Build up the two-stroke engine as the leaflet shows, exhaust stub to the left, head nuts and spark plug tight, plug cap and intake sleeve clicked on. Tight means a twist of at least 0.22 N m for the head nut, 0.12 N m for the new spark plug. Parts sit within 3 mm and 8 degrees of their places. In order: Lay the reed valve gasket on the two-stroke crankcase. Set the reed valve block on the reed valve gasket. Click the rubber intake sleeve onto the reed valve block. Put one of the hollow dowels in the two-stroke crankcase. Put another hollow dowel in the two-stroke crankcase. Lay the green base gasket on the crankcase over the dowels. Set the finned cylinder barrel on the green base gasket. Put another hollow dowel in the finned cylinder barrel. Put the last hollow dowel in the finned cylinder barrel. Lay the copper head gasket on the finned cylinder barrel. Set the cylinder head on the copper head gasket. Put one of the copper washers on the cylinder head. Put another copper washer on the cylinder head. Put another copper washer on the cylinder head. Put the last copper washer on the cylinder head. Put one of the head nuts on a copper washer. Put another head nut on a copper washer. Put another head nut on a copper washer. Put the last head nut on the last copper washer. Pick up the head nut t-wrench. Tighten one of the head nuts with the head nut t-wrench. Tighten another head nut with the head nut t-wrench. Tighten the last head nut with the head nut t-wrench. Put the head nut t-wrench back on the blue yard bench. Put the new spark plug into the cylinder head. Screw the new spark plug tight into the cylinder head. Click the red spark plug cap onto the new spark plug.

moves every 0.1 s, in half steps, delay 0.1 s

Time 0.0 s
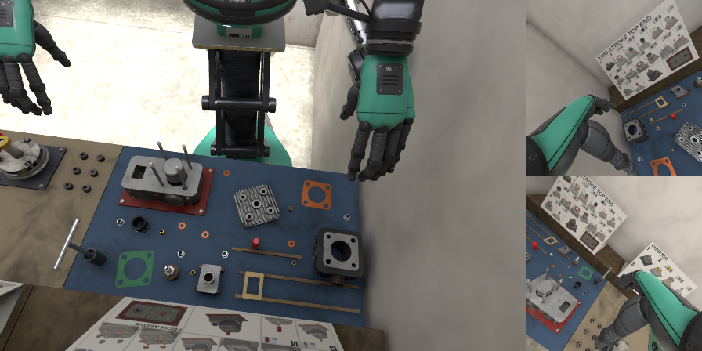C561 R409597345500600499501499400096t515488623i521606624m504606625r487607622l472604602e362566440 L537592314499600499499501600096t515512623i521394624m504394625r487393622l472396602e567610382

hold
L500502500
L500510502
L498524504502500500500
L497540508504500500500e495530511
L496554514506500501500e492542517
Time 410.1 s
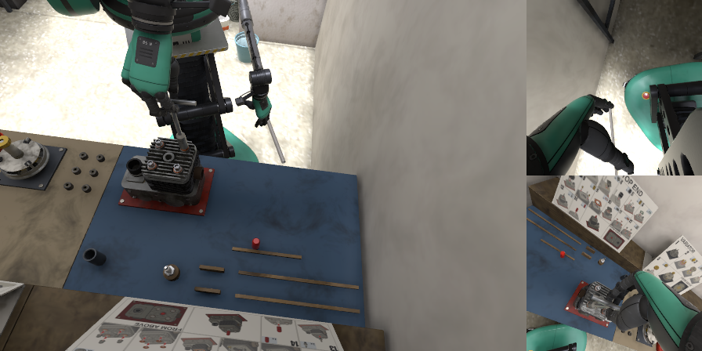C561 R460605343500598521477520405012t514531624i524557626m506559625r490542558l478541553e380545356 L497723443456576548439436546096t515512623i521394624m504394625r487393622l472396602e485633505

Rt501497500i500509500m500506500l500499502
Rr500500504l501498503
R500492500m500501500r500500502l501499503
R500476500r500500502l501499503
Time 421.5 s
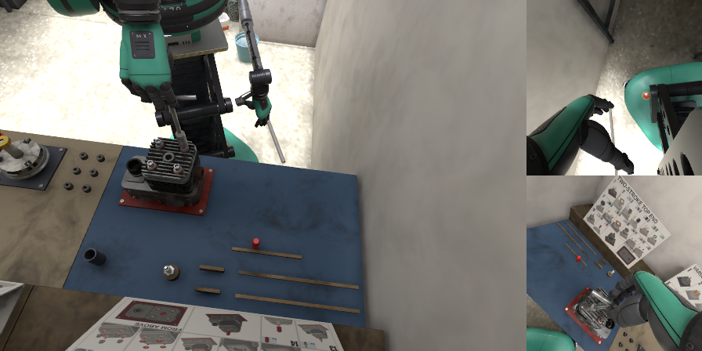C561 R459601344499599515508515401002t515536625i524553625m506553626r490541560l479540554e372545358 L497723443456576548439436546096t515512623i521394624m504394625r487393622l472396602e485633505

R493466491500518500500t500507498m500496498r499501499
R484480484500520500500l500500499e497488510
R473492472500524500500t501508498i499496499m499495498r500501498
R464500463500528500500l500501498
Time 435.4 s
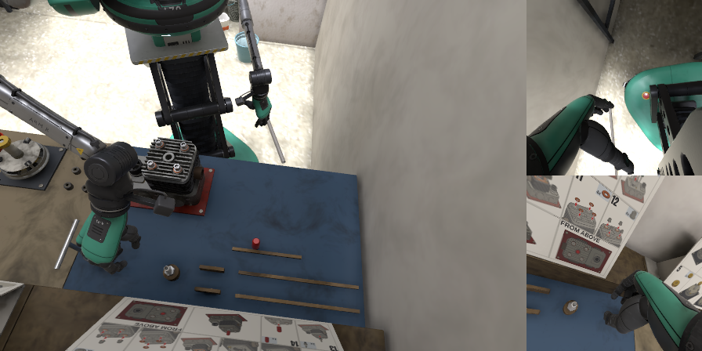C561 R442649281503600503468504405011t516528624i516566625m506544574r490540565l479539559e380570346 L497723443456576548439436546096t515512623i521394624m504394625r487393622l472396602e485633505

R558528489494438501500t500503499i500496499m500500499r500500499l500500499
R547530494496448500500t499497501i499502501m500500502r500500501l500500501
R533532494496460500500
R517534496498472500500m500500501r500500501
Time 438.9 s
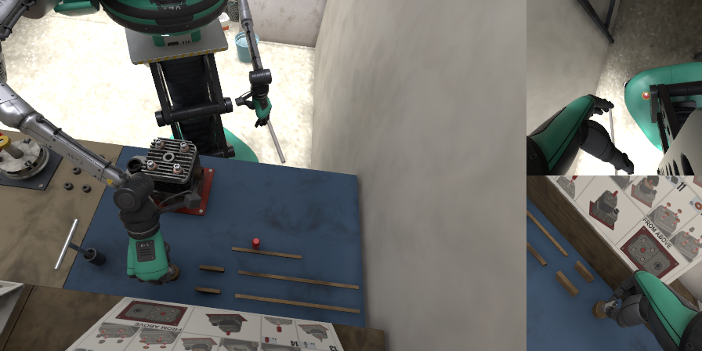C561 R453670279500600500514500401000t515536624i516558625m506544568r490540560l479540554e384584344 L497723443456576548439436546096t515512623i521394624m504394625r487393622l472396602e485633505

hold
R500490500m500500497r500501497l500501498
R500474500500498500500
R500460500500494500500t502512496m500500497l500501498
R498454500500490500500m500501498r500501499
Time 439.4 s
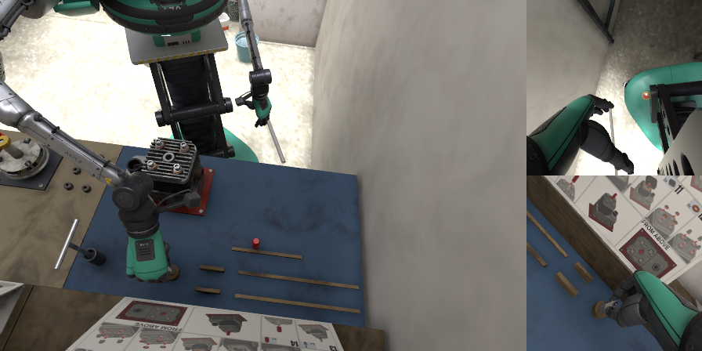C561 R453667279500600500515500401000t515536624i516558625m506544565r490541557l479541552e382582344 L497723443456576548439436546096t515512623i521394624m504394625r487393622l472396602e485633505

R499456506500484500500
R500458516500476500500
R500456532500466500500m500500499r499501499e458472511
R497448552500454500500e445462517
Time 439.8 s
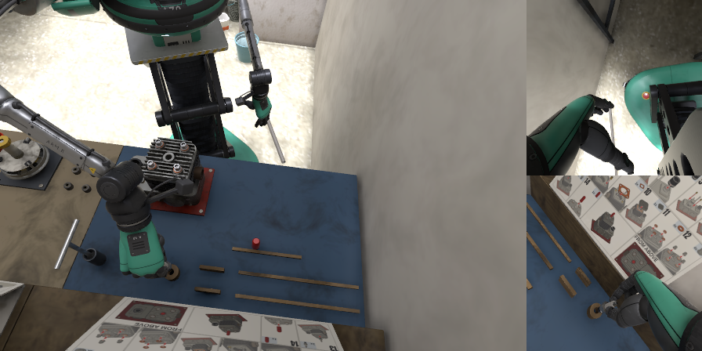C561 R453658281500600500529500404000t515536624i516558625m506545563r490542557l478541551e376577345 L497723443456576548439436546096t515512623i521394624m504394625r487393622l472396602e485633505

R497444568502444500500
R496440578502438500500
R498436582502436498500
R497436584502434498500
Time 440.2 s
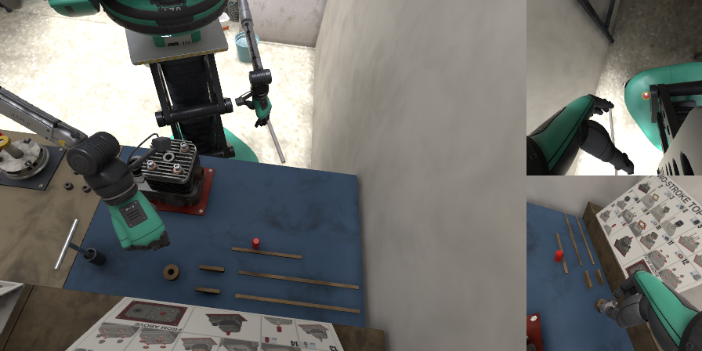C561 R452646296500600499565500424000t515536624i516558625m507545563r490542556l478541551e362571351 L497723443456576548439436546096t515512623i521394624m504394625r487393622l472396602e485633505

R498436582502434500500
R498434582502434500500e459494525
R498436582502434500500e469496520
R500434583502434500500e476502515
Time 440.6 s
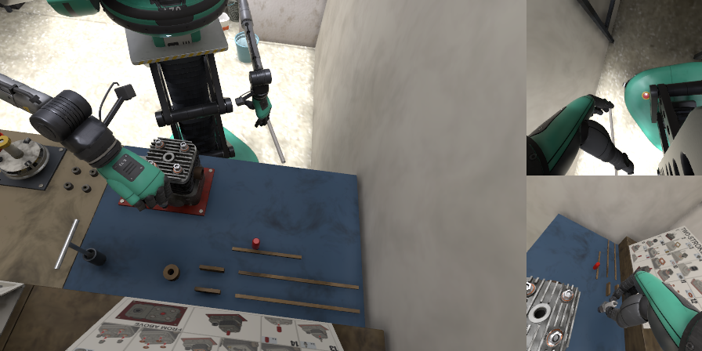C561 R452632313500600499593500462000t515536624i516558625m507545563r490542556l478541551e353569356 L497723442456576548439436546096t515512623i521394624m504394625r487393622l472396602e486632505

R498440582504434500500e485502510
R498440578504436500500
R498452566502444500500
R499474554502452500500
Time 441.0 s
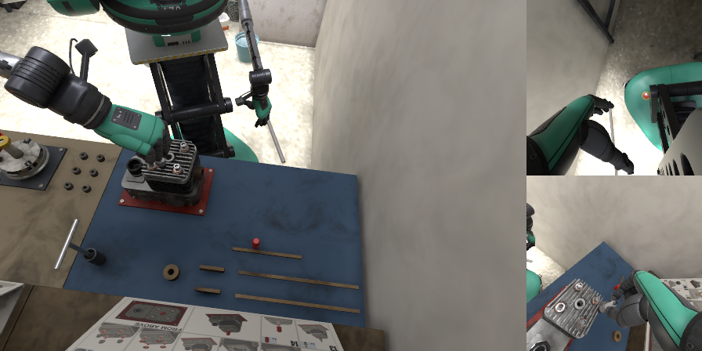C561 R451620330500600499600500508000t515536624i516558625m507545563r490542556l478541551e350569358 L497723443456576548439436546096t515512623i521394624m504394625r487393622l472396602e485633505

R499500538504462500500
R499530522504468500500
R499544510502476500500
R501540504502486500500
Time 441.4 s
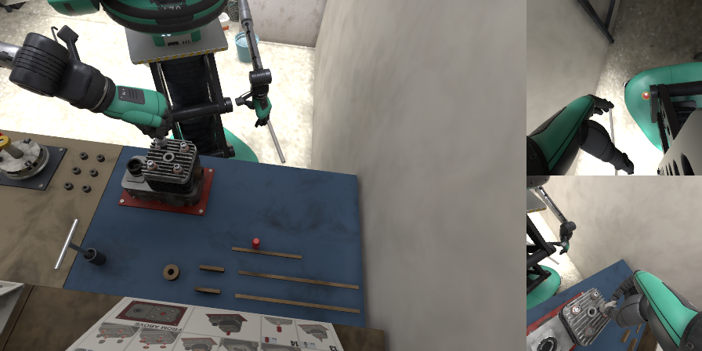C561 R451622337500600500594500534000t515536624i516558625m507545563r490542556l478541551e352573356 L497723443456576548439436546096t515512623i521394624m504394625r487393622l472396602e485633505

R502526502502492500500e507502495
R500512502e502500498
hold
hold
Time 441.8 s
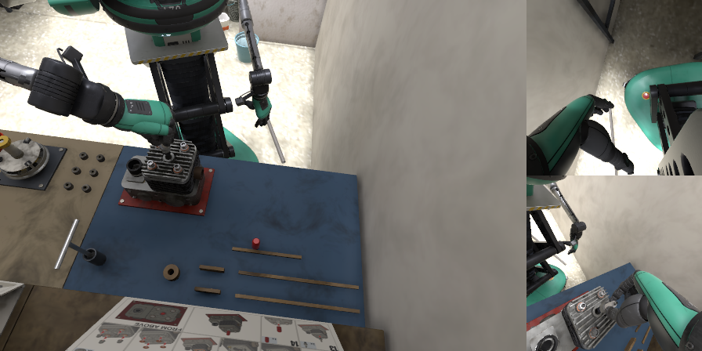C561 R451627338500600500592500539000t515536624i516558625m507545563r490542556l478541551e353574355 L497723443456576548439436546096t515512623i521394624m504394625r487393622l472396602e485633505

hold
hold
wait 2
R500502500
R500506498498500498500
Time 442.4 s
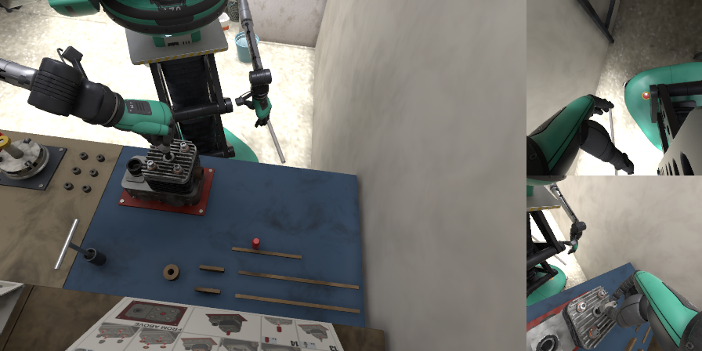C561 R451627337500600500592500539000t515536624i516558625m507545563r490542556l478541551e353574355 L497723443456576548439436546096t515512623i521394624m504394625r487393622l472396602e485633505

R498510498
R498510500500500498500
R498510500
R500508500500500498500
